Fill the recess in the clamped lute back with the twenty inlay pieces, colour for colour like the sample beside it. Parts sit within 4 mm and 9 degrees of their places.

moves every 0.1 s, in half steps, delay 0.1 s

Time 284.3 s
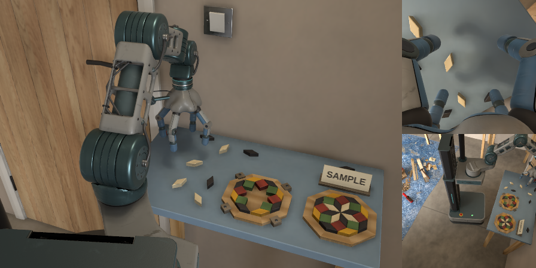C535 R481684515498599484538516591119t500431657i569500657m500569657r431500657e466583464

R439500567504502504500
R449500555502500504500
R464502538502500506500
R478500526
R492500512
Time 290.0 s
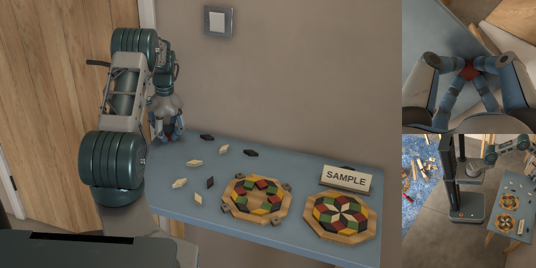C535 R468698536500600500539500592025t500478658i523500658m500522658r478500657e460595474

Ri493500496m500492496
R500492500t500503498i495500497m500495497r504500498
R500476500m500494497
R508462492500498500500t500504498i493500497m500492497r506500497
R520452478498492500500t500505498
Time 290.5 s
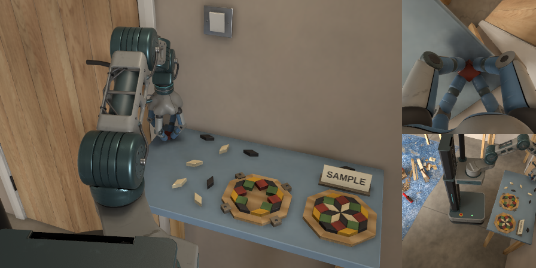C535 R468696536500600501539499592024t500479657i522500657m500521657r479500657e460594474

R539456457498490500500
R559468437500488500500i492500497r507500497
R571482423500488500500t500506498i491500497m500490496r508500497
R575492417498490500500t500507497i490500496m500489495r509500496
R575498417498490500500i489500495r510500496e527470456
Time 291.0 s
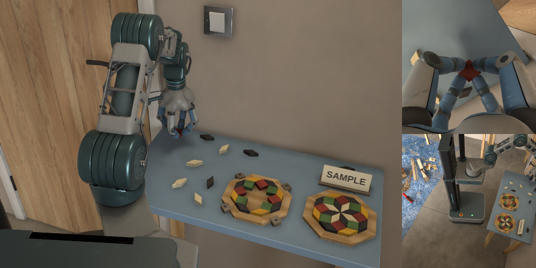C535 R480686523500600501530499595023t500479657i522500657m500521657r479500656e464582464

R575500417498488500500
R575500417498488500500
R577500419498490500500
R575500419498490500500
R575500417498490500500
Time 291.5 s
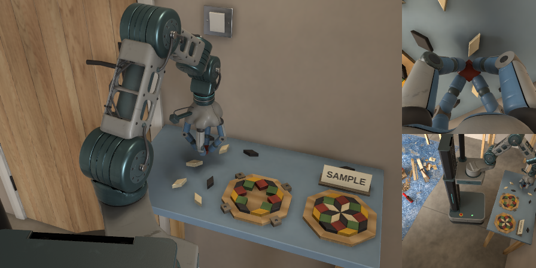C535 R500686501500600501520500598023t500479657i521500657m500521657r480500657e473575452

R575500417500488500500
R575500419500488500500
R575498419498490500500
R575500417498490500500
R571502423498490500500
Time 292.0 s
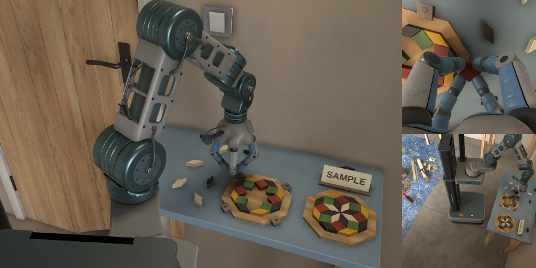C535 R520686479499600501510500600023t500479657i521500657m500521657r480500657e483571442

R559506435500490498500
R541512455500488498500
R524518474498488500500
R512516488498492500500
R504508496t500505498i491500496m500490496r508500496
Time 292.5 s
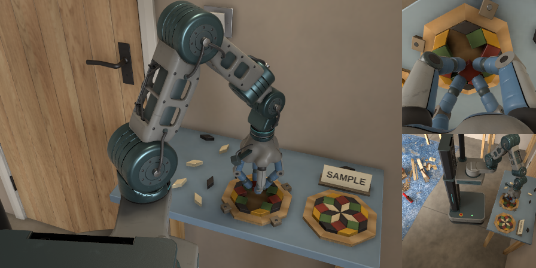C535 R534689464499600500499500600023t500479657i521500657m500521657r480500657e493571437

Rt500504498i493500497m500492496r506500497
hold
Rm500492497
R500508500t500503499i495500498m500494498r504500498
R498524500500502500500t500502500i496500499m500496499r503500499
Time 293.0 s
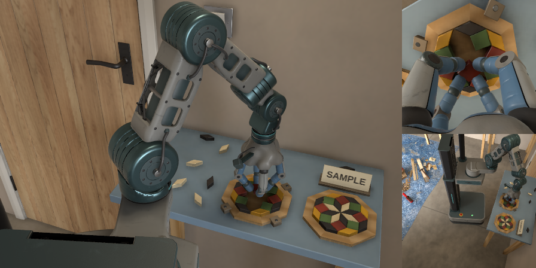C535 R534690463500600500498500600023t500479657i521500657m500521657r479500656e493571437

R500534500500504500500i497500499r502500500
R500528500m500496498r502500499
R500516500t500501499i498500499m500498499r501500499
Rt500500499i499500500m500499500
R500502500t500498500i502500500m500502500r498500500
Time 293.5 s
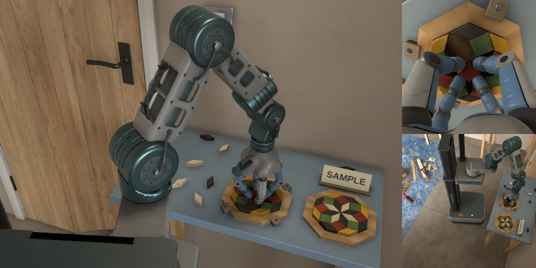C535 R534696463500600500500500600025t500478657i522500657m500522657r478500657e497574440

Rt500497500i504500500m500503500r497500500
Rt500497500
Ri502500500m500503500
Rr498500500
Rt500499500r498500501
R500492500498500502500t500509500i495500500m500495500r507500501
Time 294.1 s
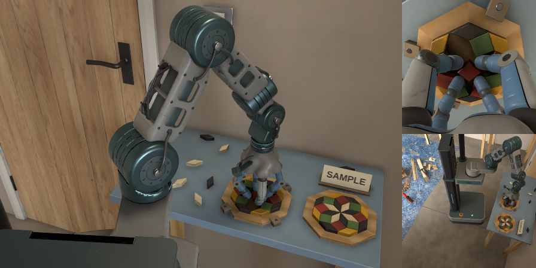C535 R534696463500600500500500600032t500474657i526500657m500526658r475500657e497574440

R500478502496500504500r509500501
R502476504490498508500t500504500i495500500m500495500r505500500
R504484504484498514500t500503500i495500500m500494500r504500500
R504496504482498518500i495500500
R506504504484498516500t500502499i498500498m500497498r504500498
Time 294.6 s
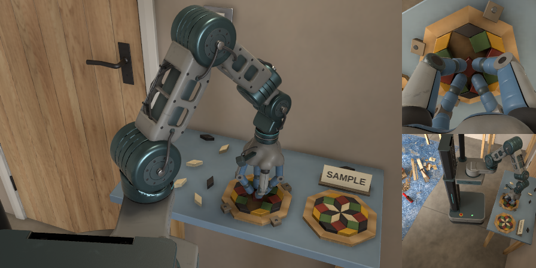C535 R534692464492599491498509600017t500482657i519500657m500519658r482500658e498574441

R502508504488498512500t500499500i499500500m500499500r501500500
R500510502t500500501i499500500
R498508494498492502500t500500501i499500501
R494504484500480500500
R490502476500472500500
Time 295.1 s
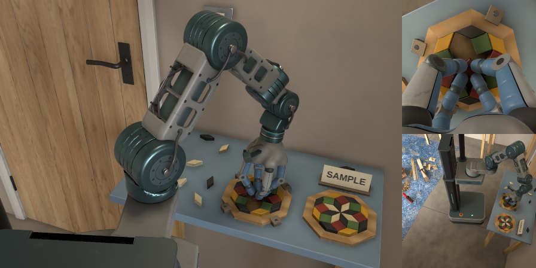C535 R534694463485597483492516598015t500483658i517500657m500517658r484500658e504578445

R488502474500468500500m500499500e478492494
R488500474500468500500
R488500474500470500500r499500500
R490502474500474500500
R490502472498482500500
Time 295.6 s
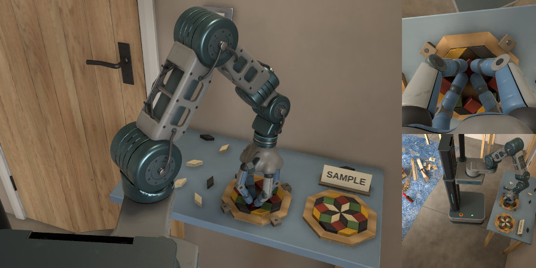C535 R532694456490598481465515593014t500483658i517500657m500517658r484500657e499575443

R490500478498490500500
R496500490500496500500
R500502498
hold
hold
R502488502m500499499
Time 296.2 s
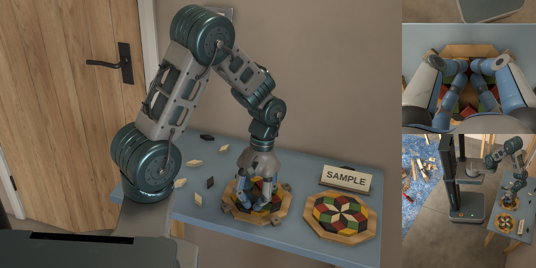C535 R530694453492598480459515590014t500484658i517500657m500517658r483500657e497574442

R498474506500502498500t500497500i503500500m500503499r497500500
R480464514502510496500
R456464523504518494500m500503500
R436476533506522494500
R423490539506524494500
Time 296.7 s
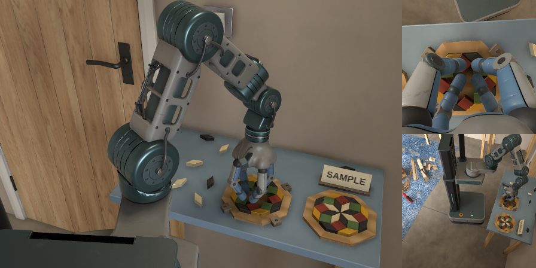C535 R526687456493598482465515593019t500481658i519500657m500519657r481500657e490570439

R419498541506524494500
R417500541508522494500
R419500541508522496500
R419500541508524496500
R419500541508524496500
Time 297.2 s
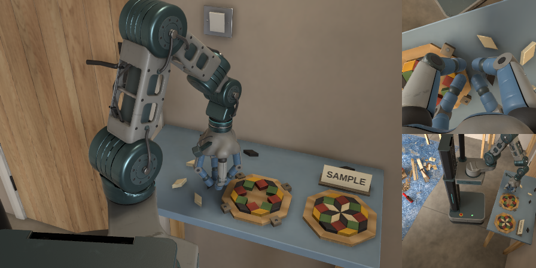C535 R504686467496599489487510599019t500481658i520500657m500519657r480500657e474568438

R419500541508524496500
R424500537508524498500
R434500533508522498500
R452504523508522498500
R470506514508520498500
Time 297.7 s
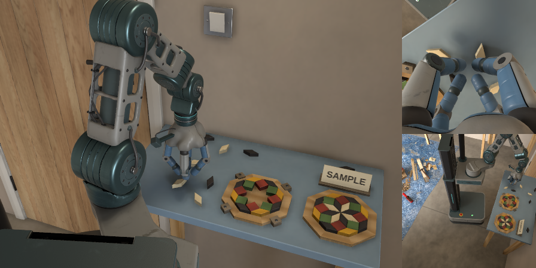C535 R484686477499600497509503599019t500481658i520500657m500519657r480500657e461567437

R488504506504514498500
R498502502
hold
hold
R500522498500492500500
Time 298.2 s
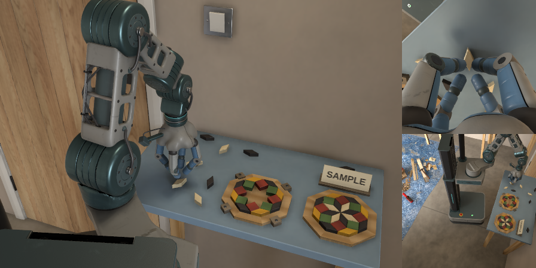C535 R480687479500600500520500598019t500481658i520500657m500519657r480500657e459567437

R500544498500486500500
R502544498500488500500
R502528498t500505500i495500500m500496501r505500500
R500514500
Rt500505500i495500500m500496500r505500500
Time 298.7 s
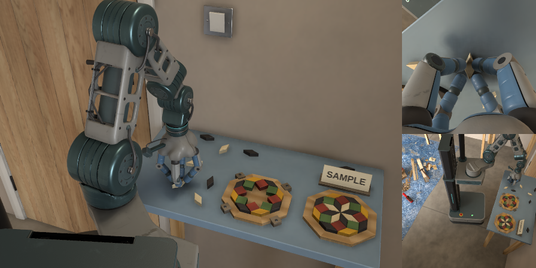C535 R480695479500600500512500599018t500482658i519500658m500519657r481500657e462570443

Rt500506500i495500500m500494500r505500500
R500500500t500503498i496500498m500496498r503500498
Rt500505497i492500496m500492496r507500496
Rt500507496i490500495m500490495r510500495
R500500500t500507497i489500495m500489495r510500495
R500486500t500508497i488500495m500488495r512500495
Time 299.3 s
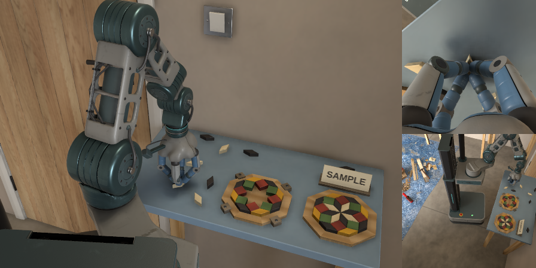C535 R480696479500600500512500599006t500488657i513500657m500513657r487500657e462570443

R504472498t500509496i487500494m500487494r513500494
R520460490500498500500i486500492m500486492r514500493
R540458481500496500500t500510495i485500492m500485492r515500492
R562470475500494500500t500511494i483500491m500484491r516500491
R574484469500494500500t500512494i482500490m500482490r517500490
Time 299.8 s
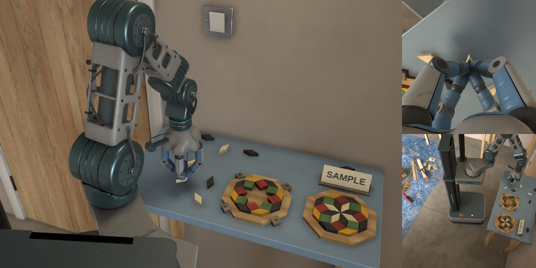C535 R485688477500600500511500599005t500488657i513500658m500513658r487500657e461567437

R580494467500494500500t500513493i481500489m500481489r518500489
R582498467500494500500i480500488m500480488r520500489
R580500467498494500500t500514492i479500487m500479487r521500488e542506501
R580502467498496500500e542506501
R580500467500496500500
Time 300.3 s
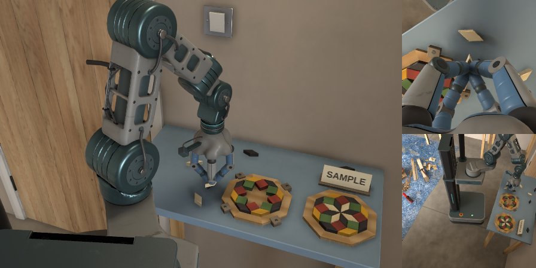C535 R505686468500600500505500600005t500488657i513500658m500512658r487500657e472567434

R582500467500494500500
R576500469500494498500
R566500473500494498500
R548504479500494500500
R532506488500496500500
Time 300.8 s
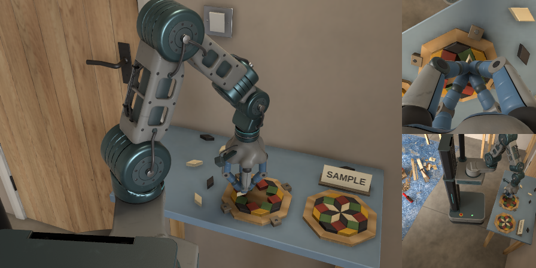C535 R525686460500600500500500600005t500488657i513500658m500512658r487500657e484568434

R514506496
R502502500500498498500
R500500500
hold
Rt500513493i481500489m500481489r519500489
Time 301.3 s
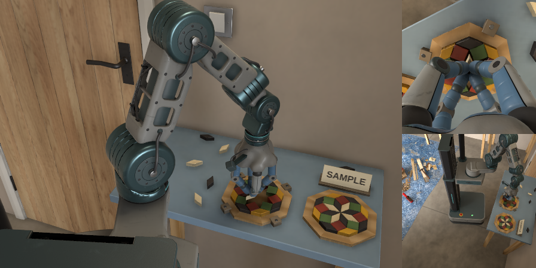C535 R530687458500600500497500600005t500488657i513500658m500512658r487500657e488568434

R498510498t500511494i484500491m500484491r516500491
R496518498500498500500t500509496i487500493m500487493r513500493
R498520498t500508496i488500494m500489494r511500494
R500518500500498500500t500507497i490500495m500490495r510500495
R500516500t500506497i491500495m500491495r509500495
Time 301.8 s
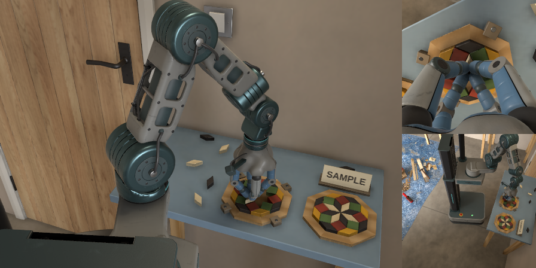C535 R529691458500600500496500600005t500488658i513500658m500513658r487500657e489569435

R500514500r508500496
R500508500t500503498i494500497m500495497r505500497
Rt500498499i500500499m500500499r500500499
R500500500t500495500i504500500m500504500r496500500
Rt500495500i505500500m500505500r495500500
